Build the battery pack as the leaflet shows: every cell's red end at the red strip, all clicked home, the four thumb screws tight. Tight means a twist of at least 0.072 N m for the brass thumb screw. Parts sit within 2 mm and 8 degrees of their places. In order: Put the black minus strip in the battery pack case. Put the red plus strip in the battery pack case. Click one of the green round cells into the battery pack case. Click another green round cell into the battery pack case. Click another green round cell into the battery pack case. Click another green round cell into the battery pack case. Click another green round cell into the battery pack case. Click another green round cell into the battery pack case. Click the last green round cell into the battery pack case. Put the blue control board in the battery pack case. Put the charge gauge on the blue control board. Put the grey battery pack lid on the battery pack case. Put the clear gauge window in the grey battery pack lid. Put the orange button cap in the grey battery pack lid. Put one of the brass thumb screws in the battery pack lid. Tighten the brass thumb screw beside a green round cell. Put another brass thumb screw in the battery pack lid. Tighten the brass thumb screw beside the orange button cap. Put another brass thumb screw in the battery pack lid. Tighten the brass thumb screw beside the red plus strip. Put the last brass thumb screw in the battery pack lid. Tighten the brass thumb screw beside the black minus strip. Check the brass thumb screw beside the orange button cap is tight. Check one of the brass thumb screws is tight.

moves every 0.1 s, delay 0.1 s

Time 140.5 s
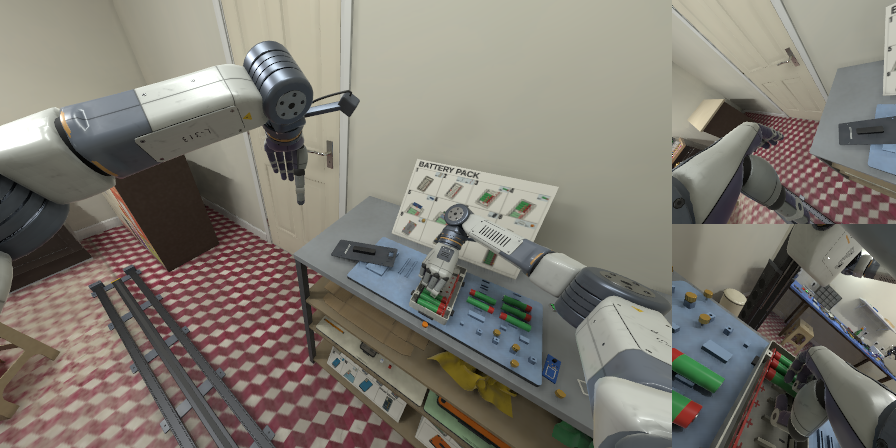C536 R571633353489598486440482422008t518530606i518563606m507544574r490540566l479539560e610580306 L479554361500600500523500403096t515512623i521394624m504394625r487393622l472396602e416525294

hold
Ri499503504
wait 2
Ri499504504
Ri498504504
R500503500i498504505
R500500500
R501495500500502500500
R502490499501506499500i499505503
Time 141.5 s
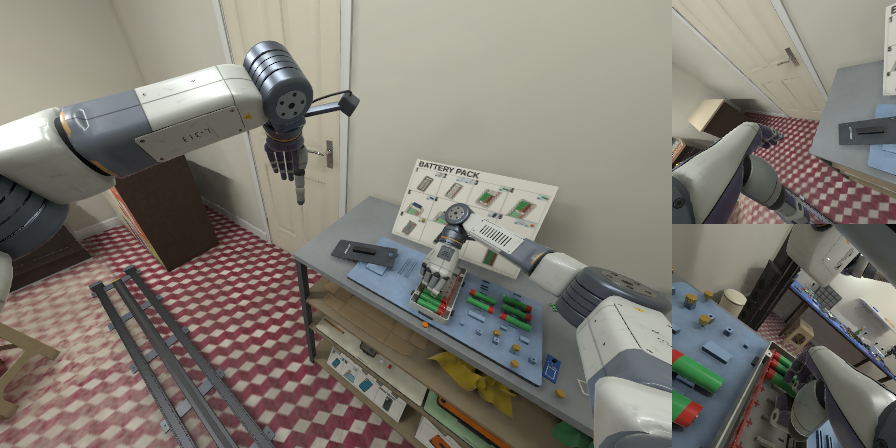C536 R571632353489598486439482422009t518530606i517564610m507544574r490540566l479539560e610579305 L479554361500600500523500403096t515512623i521394624m504394625r487393622l472396602e415525294

R504486498501511499500i499504502
R507485498502517498500i500499498
R510488497502523498500i501497497
R511492497503527497500i501497497e527486471
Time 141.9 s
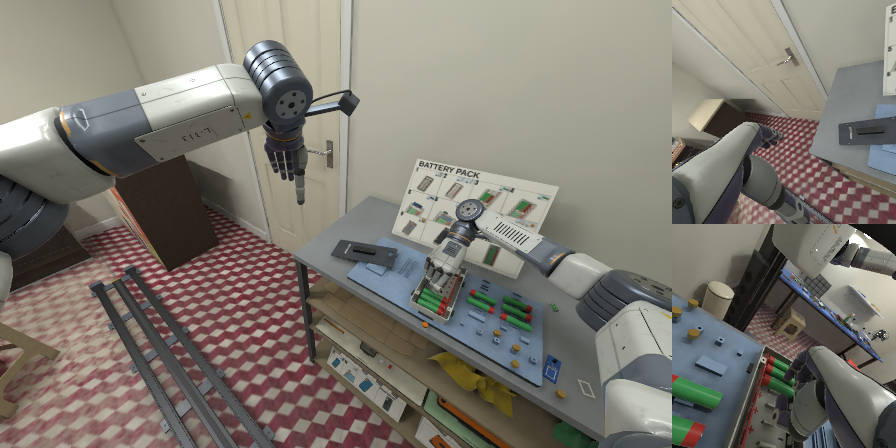C536 R574627352489599492421486440009t517530606i517566609m507544574r490540566l479539560e617576299 L479554361500600500523500403096t515512623i521394624m504394625r487393622l472396602e415525294

R512496497503532496500e529482466
R513498497503535495500i500499499e528481464
R514499496502536495500e526479463
R514500496501536495500
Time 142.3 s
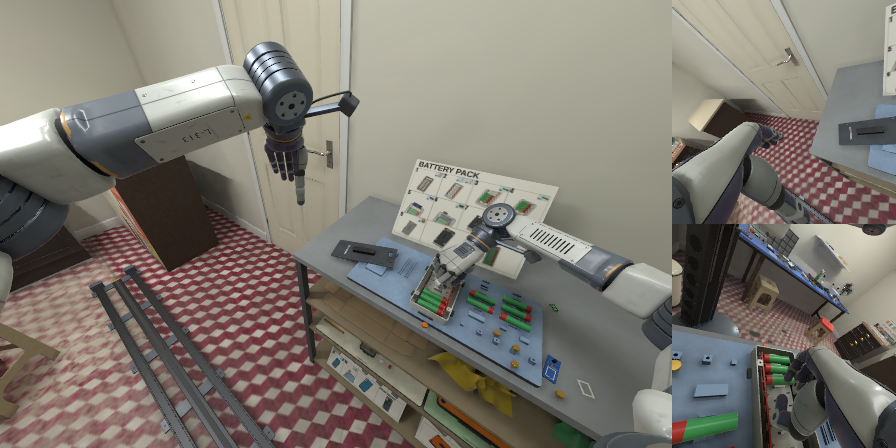C536 R578626351494600498403493475009t517530606i518565608m507544574r490540566l479539560e628570286 L479554361500600500523500403096t515512623i521394624m504394625r487393622l472396602e415525294

R514500497501537495500
R514500497500536495500
R514500497500536495500
R514500497499536495500
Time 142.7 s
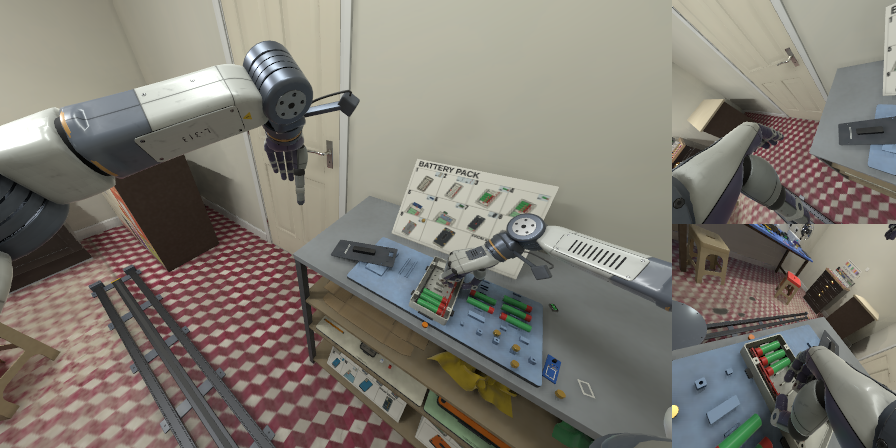C536 R584626350500600500403501524009t517530606i518565608m507544574r490540566l479539560e634560273 L479554361500600500523500403096t515512623i521394624m504394625r487393622l472396602e415525294

R514500498498537495500
R514500498497537495500
R514500498497537495500
R513500498496536496500
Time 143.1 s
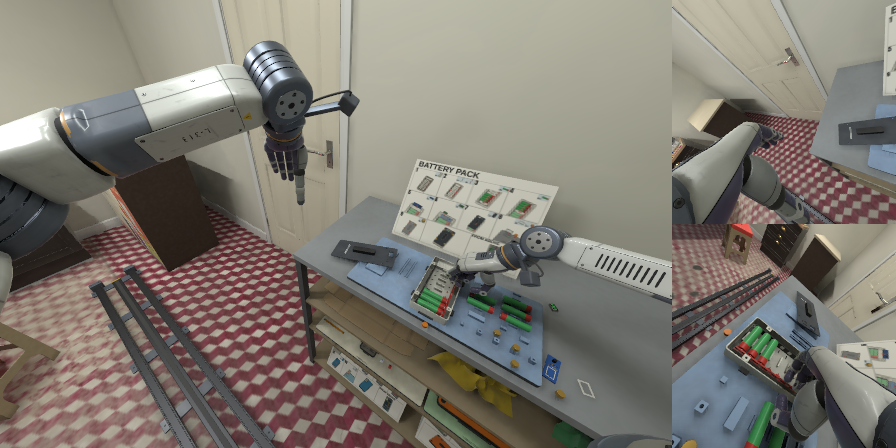C536 R590626349506600494426508567009t517530606i518565608m507544574r490540566l479539560e636553265 L479554361500600500523500403096t515512623i521394624m504394625r487393622l472396602e415525294

R513500499496536497500
R514500499495536497500
R515500499495537497500
R515500499495537498500
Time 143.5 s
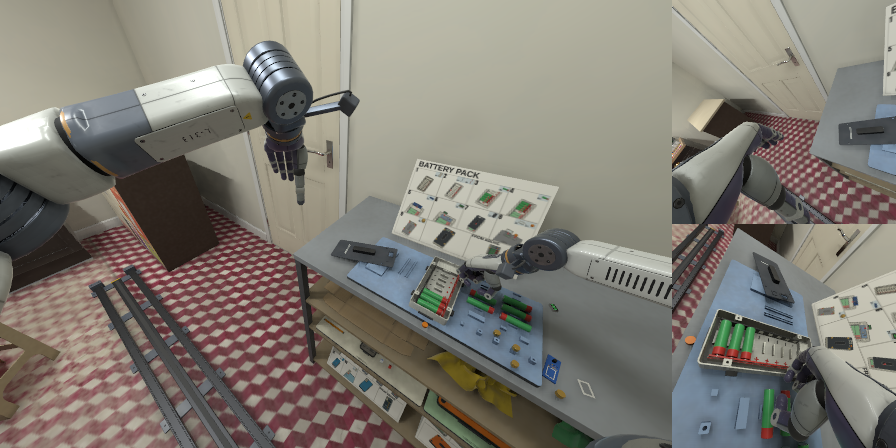C536 R596626348506599485466516593009t517530606i518565608m507544574r490540566l479539560e637550263 L479554361500600500523500403096t515512623i521394624m504394625r487393622l472396602e415525294

R515500499495537499500
R516500498494537500500
R515501498494536500500
R515501498494536501500
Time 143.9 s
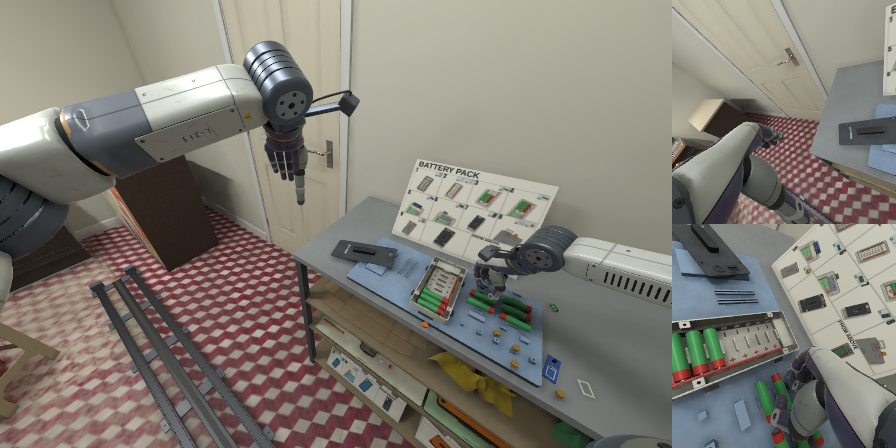C536 R601626347496597477514523596009t517530606i518565608m507544574r490540566l479539560e637551263 L479554361500600500523500403096t515512623i521394624m504394625r487393622l472396602e415525294

R515501498495534501500
R514503498496530502500
R511508498497524502500
R507512498497518501500
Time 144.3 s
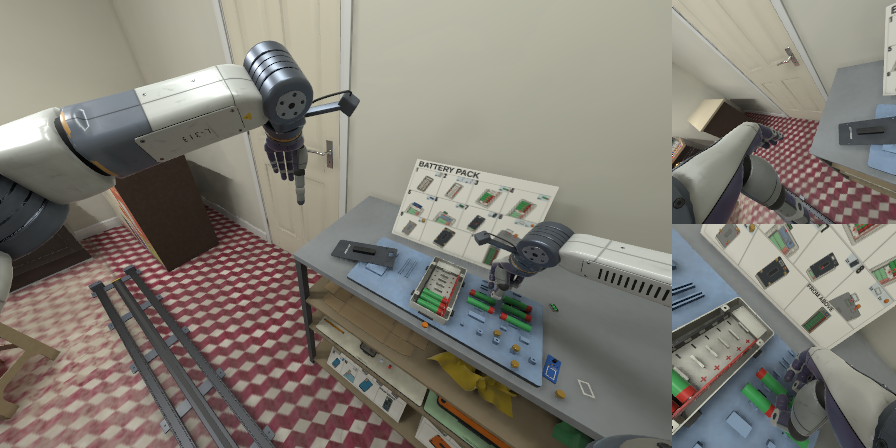C536 R606627346484596476551529581009t517530606i518565608m507544574r490540566l479539560e636552265 L479554361500600500523500403096t515512623i521394624m504394625r487393622l472396602e415525294

R504513499498510500500
R502511500499504500500
R501507500500501500500
hold
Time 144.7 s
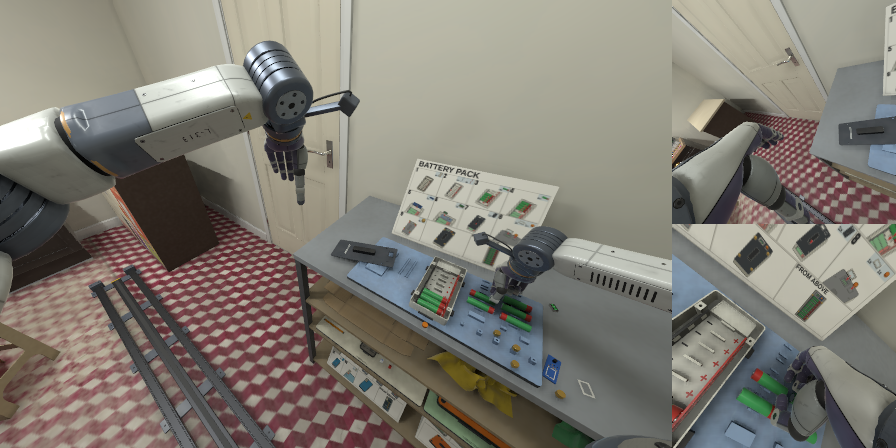C536 R607632346481595475558531575009t517530606i518565608m507544574r490540566l479539560e636554266 L479554361500600500523500403096t515512623i521394624m504394625r487393622l472396602e415525294

hold
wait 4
R500502500
R500503500
R501507499
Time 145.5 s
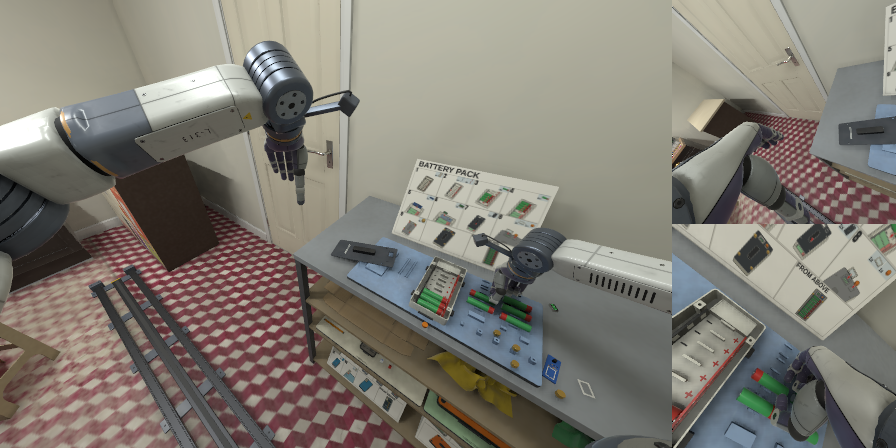C536 R607632346481595476558531575009t517530606i518565608m507544574r490540566l479539560e636554267 L479554361500600500523500403096t515512623i521394624m504394625r487393622l472396602e415525294

R501510499
R501511499
R500509500
R500506500
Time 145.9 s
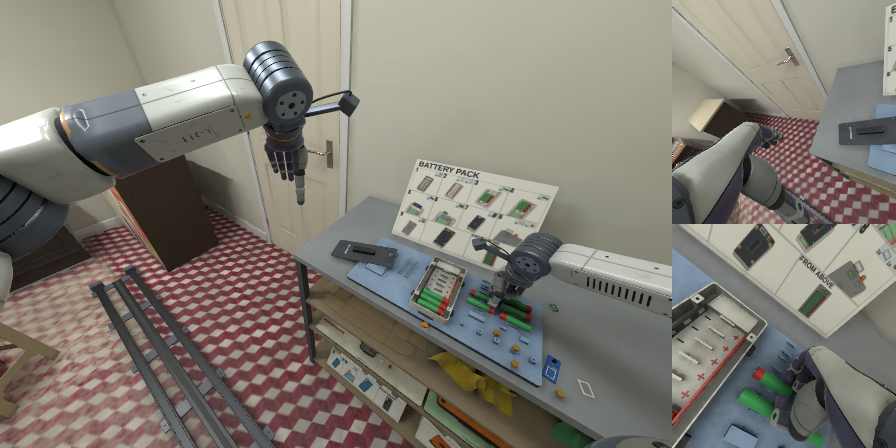C536 R607636346481595476558531575009t517530606i518565608m507544574r490540566l479539560e636555267 L479554361500600500523500403096t515512623i521394624m504394625r487393622l472396602e415525294

hold
hold
hold
R500502500t500504501i500496501
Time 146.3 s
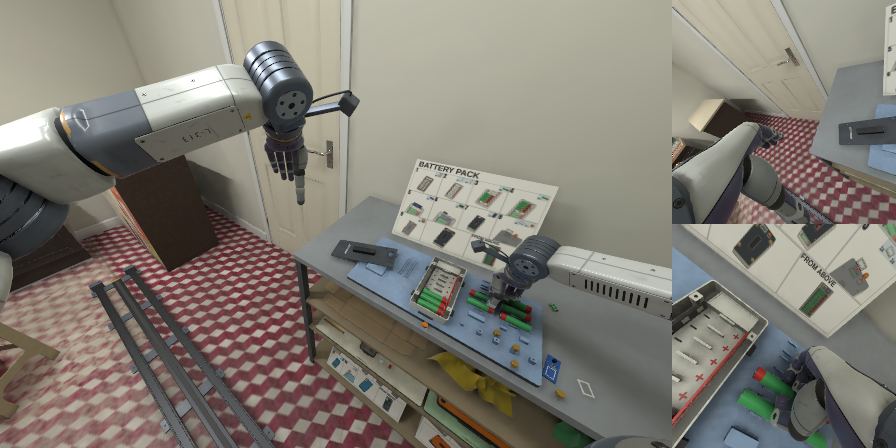C536 R607636346482595476558530575008t517530606i518564607m507544574r490540566l479539560e636555267 L479554361500600500523500403096t515512623i521394624m504394625r487393622l472396602e415525294

R501502500t500504500
Ri500495500
R500502500t500498500i501494500
Rt500499499i500499499
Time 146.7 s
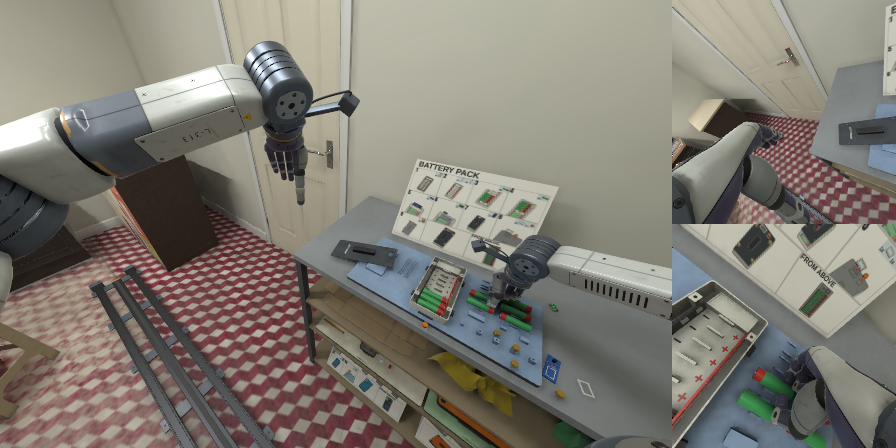C536 R608636346482595476558530575005t517531607i518560609m507544574r490540566l479539560e636555267 L479554361500600500523500403096t515512623i521394624m504394625r487393622l472396602e416525294

R500502500t501504497i501496497m500500499r500500499l500500499
Rt501510495i501493495m500500497r500500497l500500497
Rt501513495i502490495l501500497
Rt501512494m500500497r500500497
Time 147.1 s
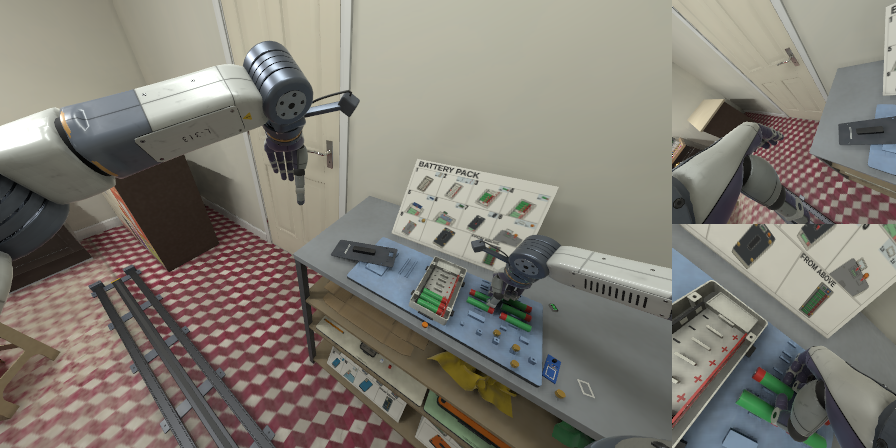C536 R608636346482595476558530575005t518532606i518560608m507544572r490540564l479539558e636555268 L479554361500600500523500403096t515512623i521394624m504394625r487393622l472396602e415525294

Ri502489495m500500497r500500497l501501497
Rt501513494m500500497
R500501500m500500497r500500497l500500498
R500500500i502489494m500500497r500501497l500500498
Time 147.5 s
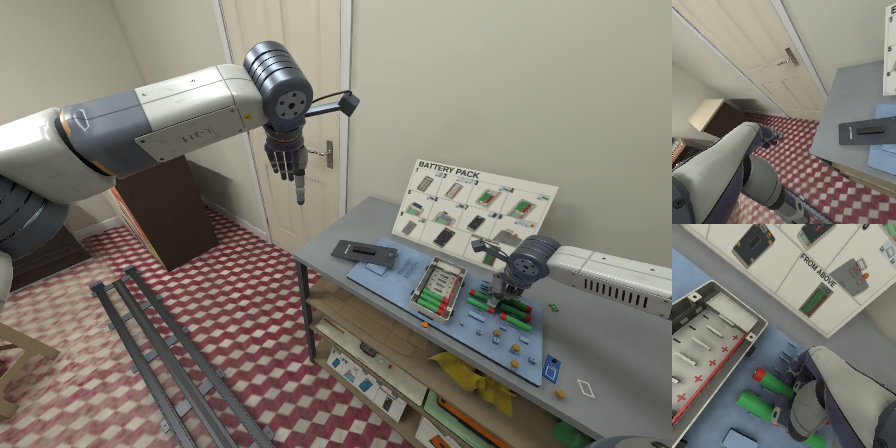C536 R608636346482595476558530575005t518532607i518560608m507544568r490540560l479540554e636555268 L479554361500600500523500403096t515512623i521394624m504394625r487393622l472396602e415525294

R500496500
R500491500t501513493m500500497r500501497l500501498
R500483500
R500476500
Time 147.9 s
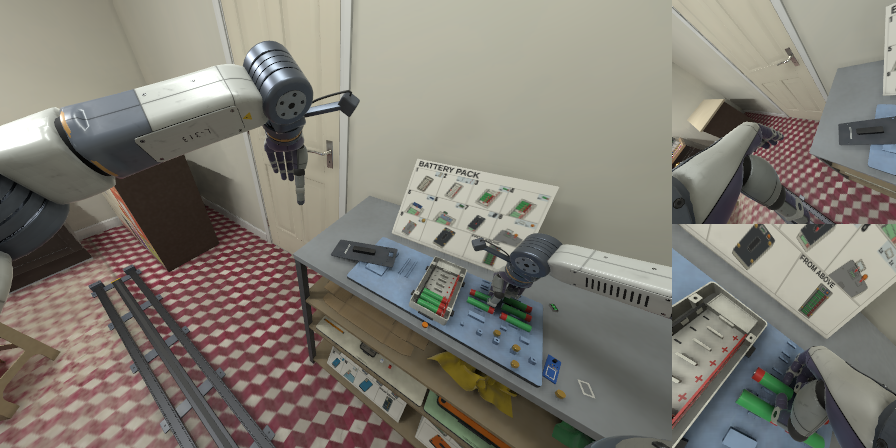C536 R608634346481595475558531575005t518532607i518560608m507544565r490541557l479540552e636554266 L479554361500600500523500403096t515512623i521394624m504394625r487393622l472396602e415525294

R499474500500498500500m500501498r500501499l500501499
R498476500500495500500
R495481501501489499500
R492488503503483499500r499501499
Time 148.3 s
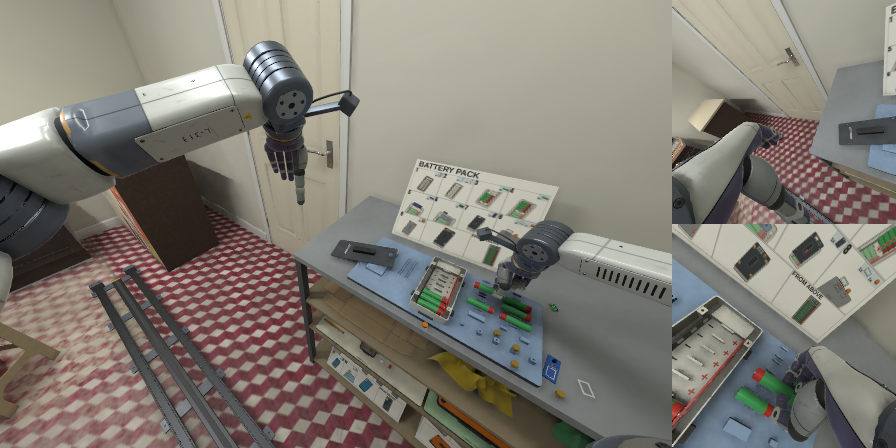C536 R607625346483595475555530578005t518532607i518560608m507545563r490542556l478541551e637552265 L479554361500600500523500403096t515512623i521394624m504394625r487393622l472396602e415525294

R489495503504477499500
R487498503505472499500
R485499502506468499500e501499495
R484500503506466499500
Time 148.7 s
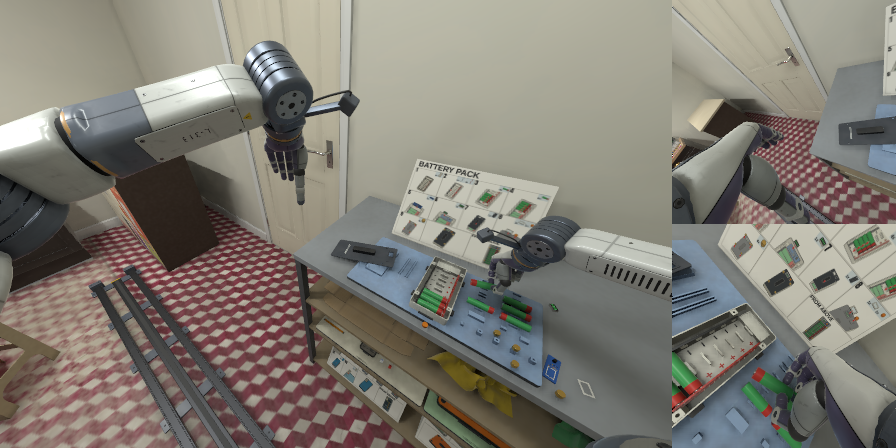C536 R603623347492597476527525593005t518532607i518560608m507545563r489543556l478541551e637550263 L479554361500600500523500403096t515512623i521394624m504394625r487393622l472396602e415525294

R483499503506465500500
R484500503506465501500
R484500503506465502500
R485500503506465503500
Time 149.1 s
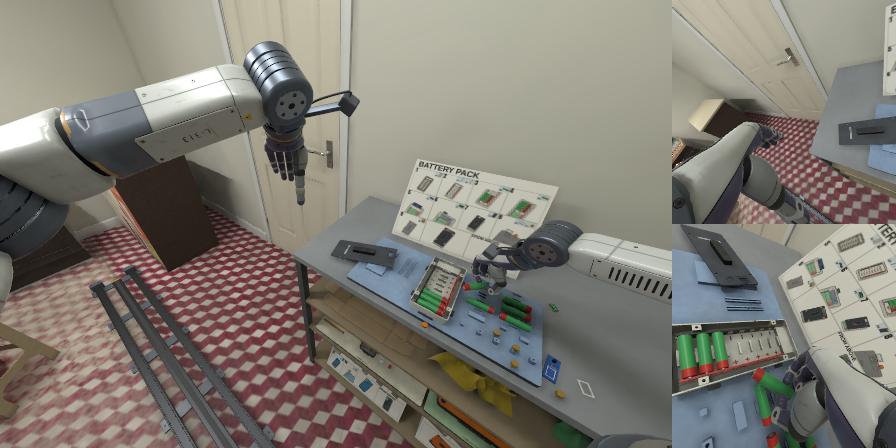C536 R597623349502599483482517597005t518532607i518560608m507545563r489543556l478541551e637550262 L479554361500600500523500403096t515512623i521394624m504394625r487393622l472396602e415525294

R485500503506465504500
R485500503506465504500
R485500503505464505500
R485500503504464505500
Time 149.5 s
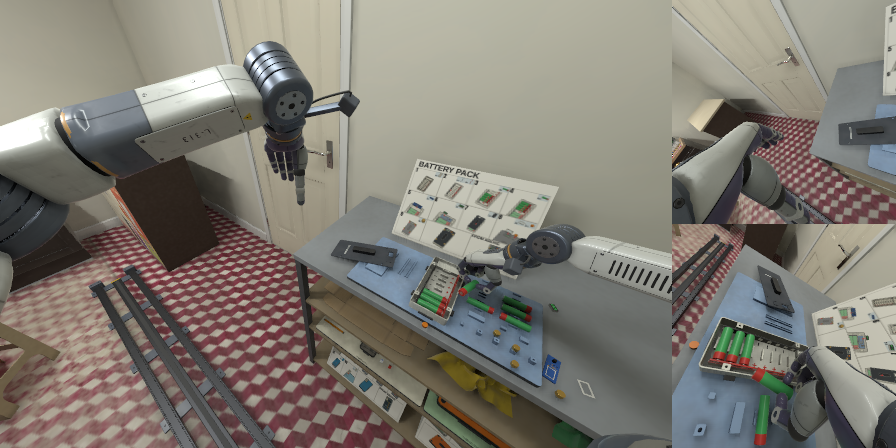C536 R591623350503600492439508579005t518532607i518560608m507545563r489543556l478541551e637553264 L479554361500600500523500403096t515512623i521394624m504394625r487393622l472396602e415525294

R485500504504464506500
R485500504503464506500
R486500504503464506500
R486500504502464506500
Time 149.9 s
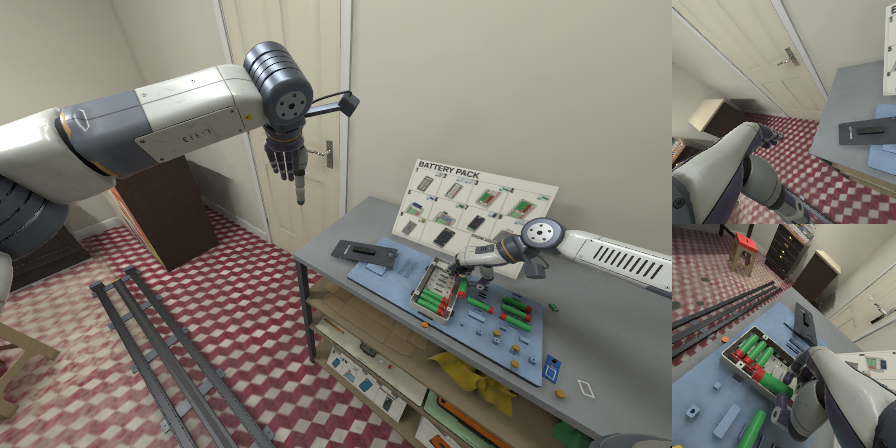C536 R585623352498600497409499541005t518532607i518560608m507545563r489543556l478541551e635559272 L479554361500600500523500403096t515512623i521394624m504394625r487393622l472396602e415525294

R486500504501465506500
R485500504500465506500
R485500505499465506500
R485500505498464506500e474521541
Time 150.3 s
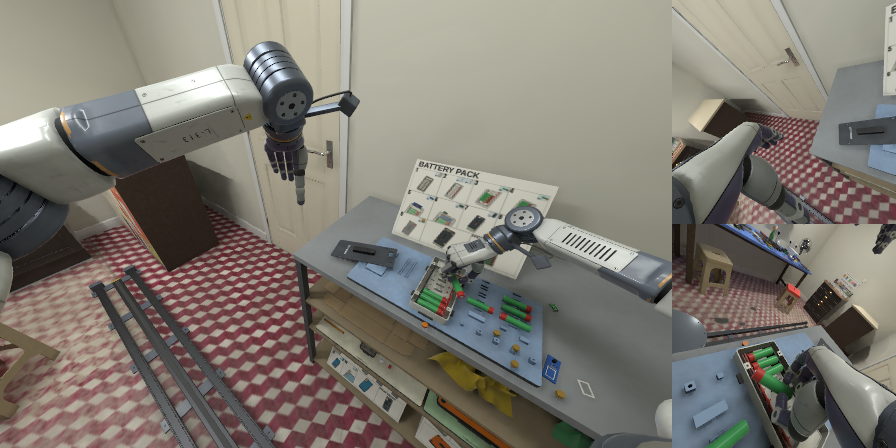C536 R579623353491600496401491495005t518532607i518560608m507545563r489543556l478541551e628569285 L479554361500600500523500403096t515512623i521394624m504394625r487393622l472396602e415525294

R485500505497465506500
R485500505497465505500
R485501505496466504500
R486502505496468503500
